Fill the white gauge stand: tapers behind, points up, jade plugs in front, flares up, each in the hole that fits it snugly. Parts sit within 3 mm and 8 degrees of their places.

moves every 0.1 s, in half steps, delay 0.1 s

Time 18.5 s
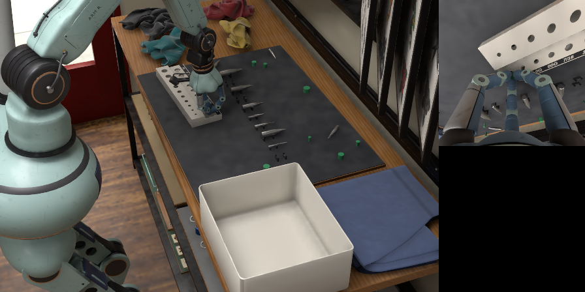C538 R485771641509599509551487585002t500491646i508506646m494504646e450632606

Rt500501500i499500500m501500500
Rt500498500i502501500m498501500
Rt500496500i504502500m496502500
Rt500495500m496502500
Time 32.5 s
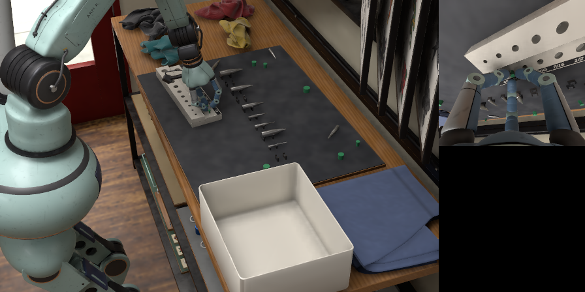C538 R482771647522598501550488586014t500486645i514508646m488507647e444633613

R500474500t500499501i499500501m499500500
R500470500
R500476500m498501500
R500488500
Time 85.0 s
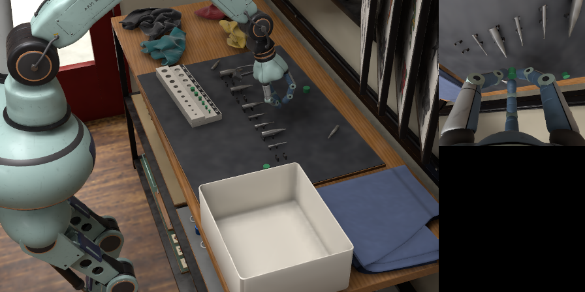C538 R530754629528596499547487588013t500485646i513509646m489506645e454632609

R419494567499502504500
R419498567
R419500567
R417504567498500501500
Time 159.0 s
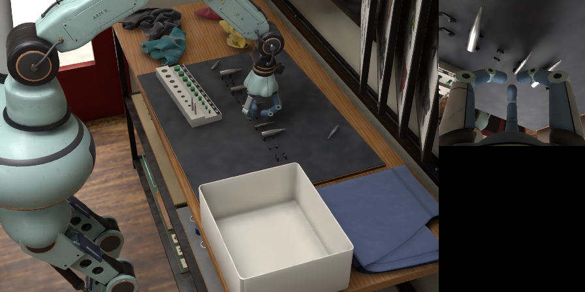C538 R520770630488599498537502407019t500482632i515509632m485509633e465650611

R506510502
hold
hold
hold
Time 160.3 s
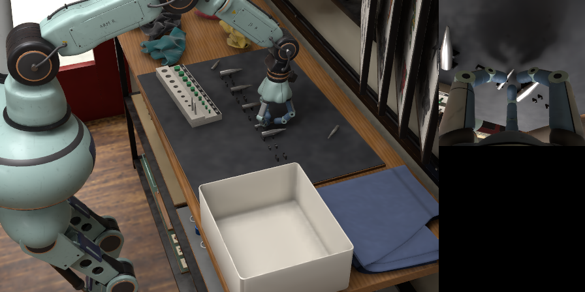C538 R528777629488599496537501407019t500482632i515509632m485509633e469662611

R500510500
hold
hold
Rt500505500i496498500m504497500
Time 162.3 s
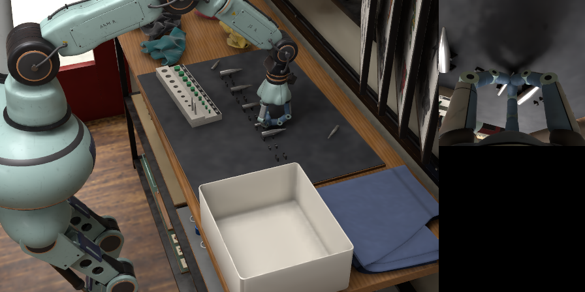C538 R526774630489599499536503407000t500488632i506503632m495504632e468659611

R441456494519506493500
R422452495522508487500
R412452497524510482500
R409456500517512476500
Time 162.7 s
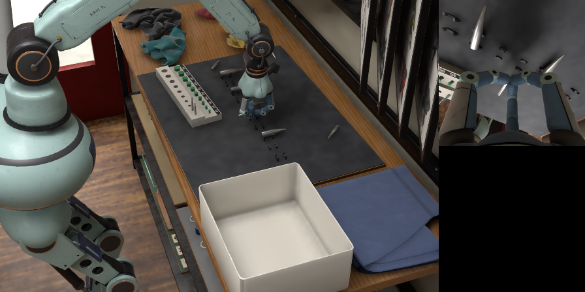C538 R511765629500599513532513406000t500488632i506503632m495504632e458636606

R412460503508514471500
R420468505498514468500
R424472506494514469500
R429476510494514467500
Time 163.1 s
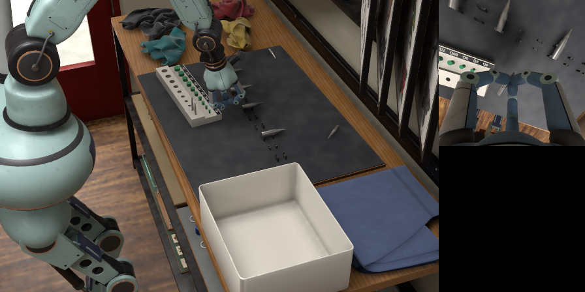C538 R494757630525596514524508403000t500488632i506503632m495504632e442619607

R434478513495512465500
R444484516497512466500
R451486520499512466500
R460488526499512465500
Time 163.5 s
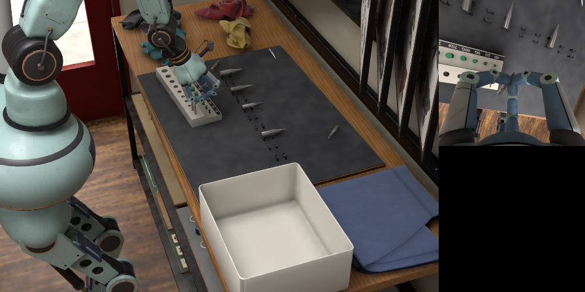C538 R481752634553585508515500401000t500489632i506503632m496504632e433615614

R467492530499512465500t500515489
R472496534499512465500
R475500530499512465500
R473502524500512463500
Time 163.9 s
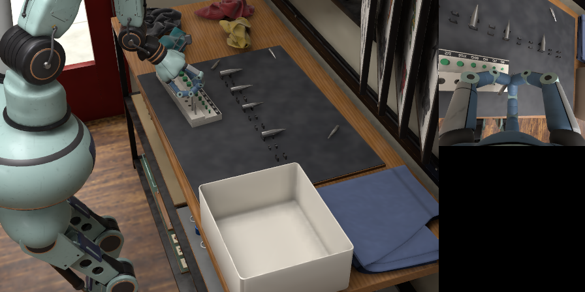C538 R476751640571570502506497400000t500489632i506503632m496504632e430621629

R469504516500512463500
R469506508500512463500
R470508502500512463500
R476512504500510463500
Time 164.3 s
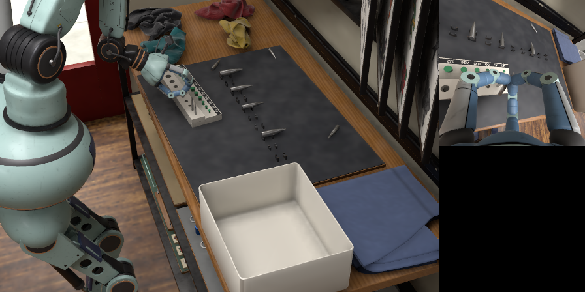C538 R469751642589545495495498400000t500489632i506503632m496504632e426635649

R485514508502508463500
R494516515502508463500
R502518517502508463500
R507522519501508465500
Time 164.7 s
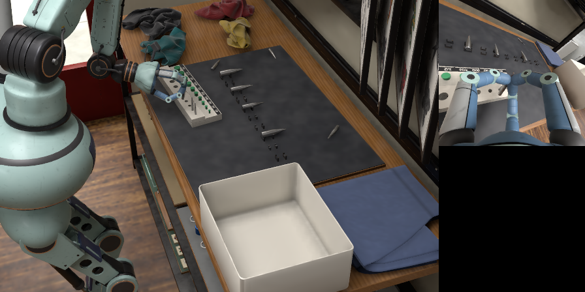C538 R468754644597522490490501401000t500489632i506503632m496504632e422655663

R510522517500508469500
R508518510501506480500
R503512503
R500506500
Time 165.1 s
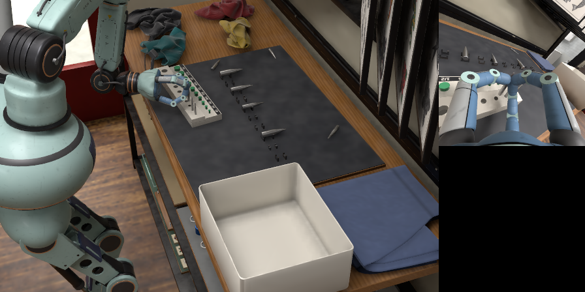C538 R470757647599507486486504401000t500489632i506503632m496504632e422667668

hold
hold
hold
hold
R500502500
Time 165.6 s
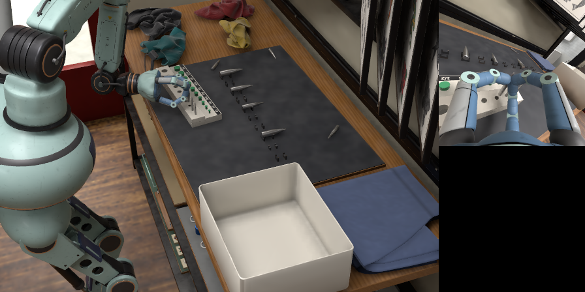C538 R470757647599508486486504401000t500489632i506503632m496504633e422668668

R499506502
R497510503502500501500
R497512503
R500510500502500501500
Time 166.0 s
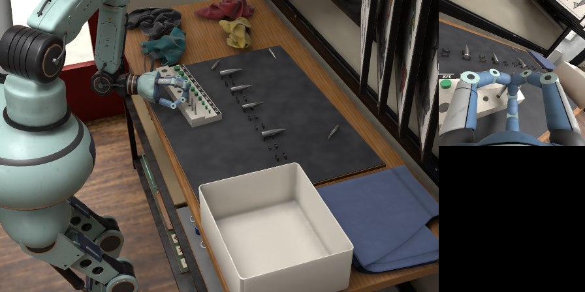C538 R469759647599508487486504401000t500489632i506503632m496504633e422669668

R502508499
R502506499
R502506499
R502506499
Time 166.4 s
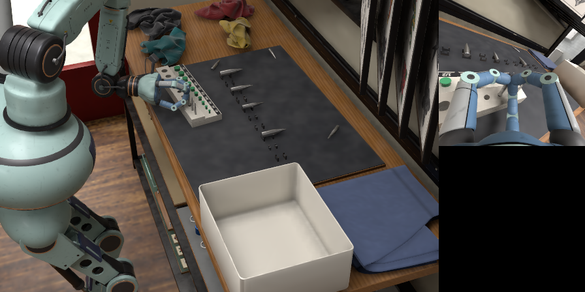C538 R470761647599508487486505401000t500489632i506503632m496504633e423671668

R500506500
R499508502
R500510500
R500510500
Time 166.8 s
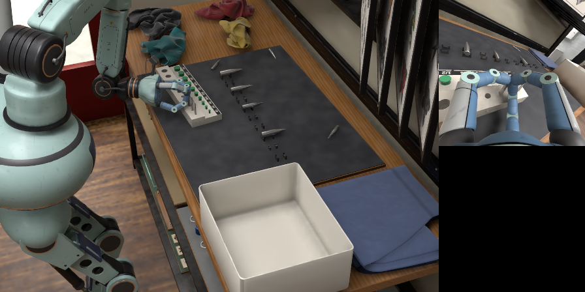C538 R470763647599508487486505401000t500489632i506503632m496504633e423673669

R500508500
R500506500
hold
hold
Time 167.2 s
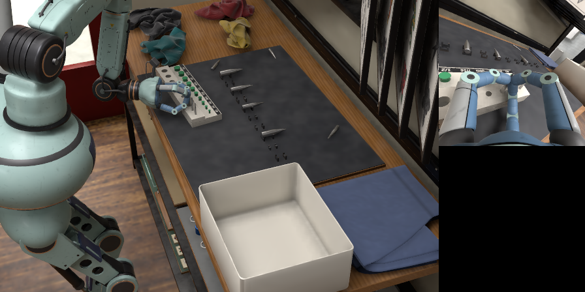C538 R470764647599508487486505401000t500489632i506503632m496504632e423674669

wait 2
Rt500514489m518488481
Rt500509493i488493488m511492488
Rt500500498i501501496m498499496
Rt500494501i509505500m489504500
Rt500493501i509505501m489505501
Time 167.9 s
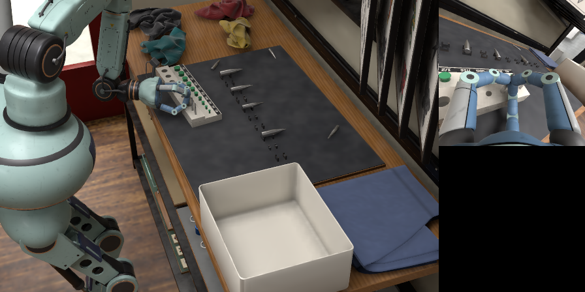C538 R470764647599508487486505401004t500487631i508505630m494505631e423674669

R500500500t500493501m489504502
Rt500497500m489504503
Rm489503503
Rt500501500m488503504
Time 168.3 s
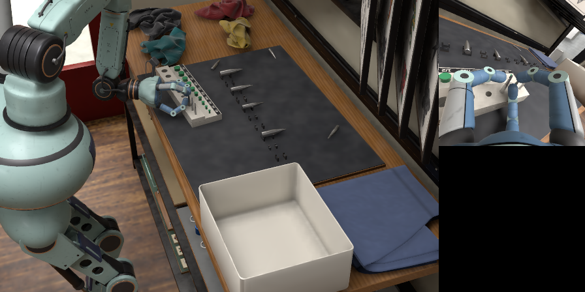C538 R470763647599508487486505401017t500481632i515509632m489508630e423673669

Rm488503505
R500502500m487503505
R500498500m487503505
R502496499m487502505
R502494499m488501505
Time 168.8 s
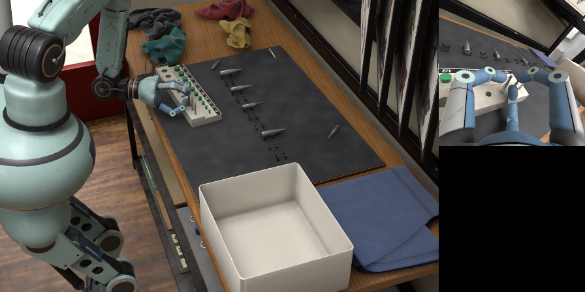C538 R469762647599508487486505401020t500482632i515509632m484510632e423672669

R498490499t500499500i501501500m489502504
R489482501499500502500
R481474501498498506500m495501502
R480464497498496514500m505499498
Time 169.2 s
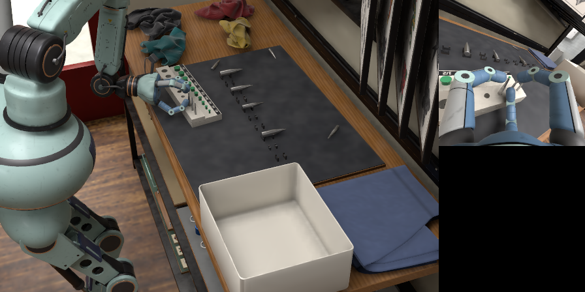C538 R468759647599510487486504401027t500481632i516509633m475511636e420667669

R487456494498494524500m509498497
R499456496497494532500
R511460497496494536500
R525466499496494536500
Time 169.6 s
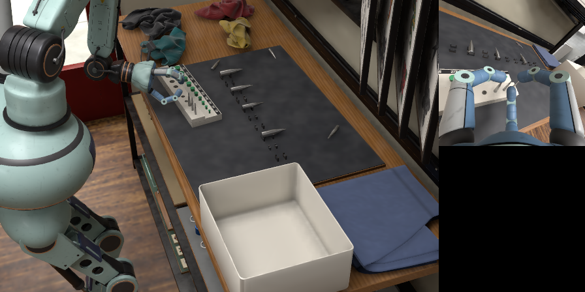C538 R466751646595529491490500400023t500481632i516509633m482510633e420644659

R536468504498492539500
R546476506498490539500m501500500
R558482510498488537500
R571488513501486535500
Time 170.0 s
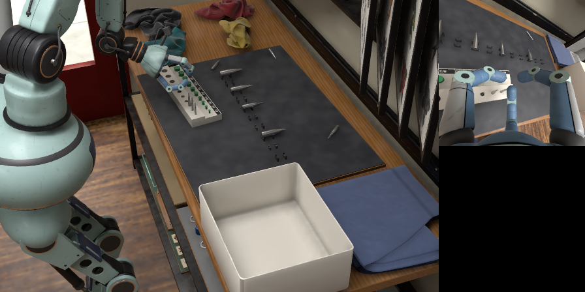C538 R475746647584555496498496400022t500481632i516510633m483509633e425623638

R583494516505482535500
R592502519505480535500
R601510524506480533500
R605518527507480529500
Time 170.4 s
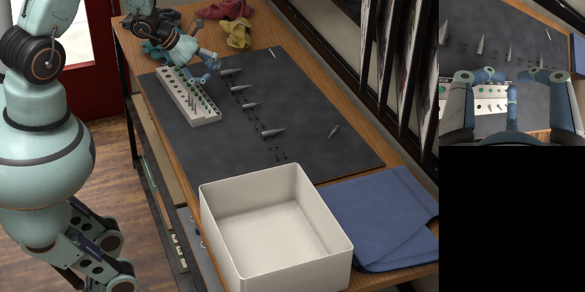C538 R496746653564576508514499401022t500481632i516510633m484509633e433618623

R607524525510480525500
R605530525511482522500
R605534527509482519500
R606538529510484515500
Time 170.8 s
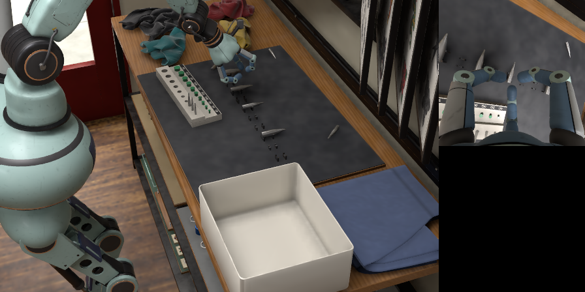C538 R516752658550584520525508404022t500481632i516510633m484509633e446628619

R606540531511486513500
R605544535509488511500
R600544536504490507500
R590546535495496503500
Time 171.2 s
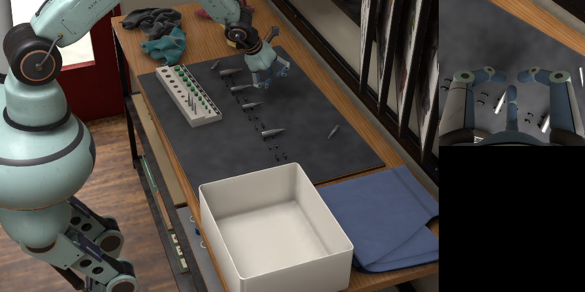C538 R538761664539587530534516407022t500481632i516510633m484509633e460647619

R579546530488502499500
R563542526485504494500
R549534520488504492500
R523524513493504494500
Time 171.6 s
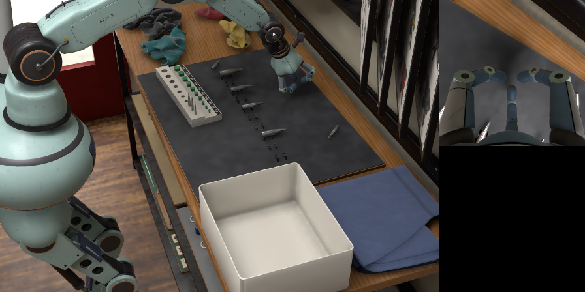C538 R554769669540589521535507406022t500481632i516510633m484509633e465665624

R504516507495494495500
R498506506482460489500
R499504504465426482500
R499502502458412480500
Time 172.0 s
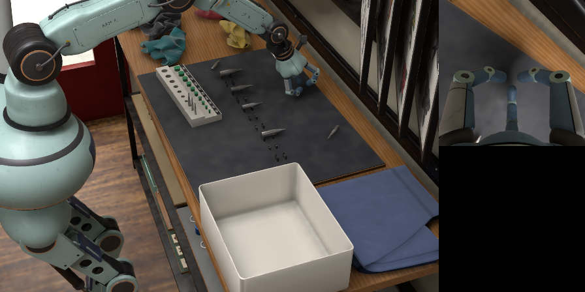C538 R556772670542589519553494415022t500481632i516510633m484509633e466667625

R500502500458410480500
R500500500458410480500
R500500500457410482500
R500500500457412482500
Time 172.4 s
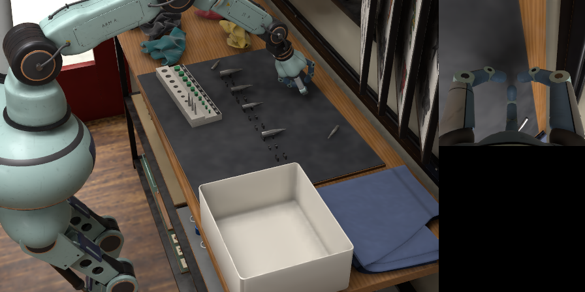C538 R556772670542589519591461483022t500481632i516510633m484509633e466667625

R500502500460412481500
R500500500458410480500
R500500500458410480500
R499500502457410482500
